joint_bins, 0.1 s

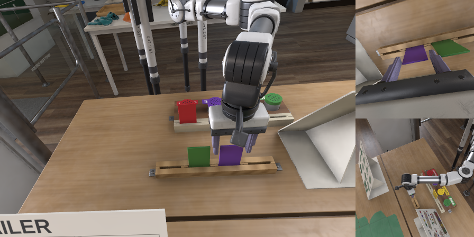R joints -19 95 89 66 85 93 155, 858 -156 96, -1 0 -100, -38 -92 0, 67. Torso joints 633. Base. Camera 1087 -356 478, -70 22 -68, 38 92 -9

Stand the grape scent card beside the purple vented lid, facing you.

128 128 128 128 128 128 128 93 128 128 128 128
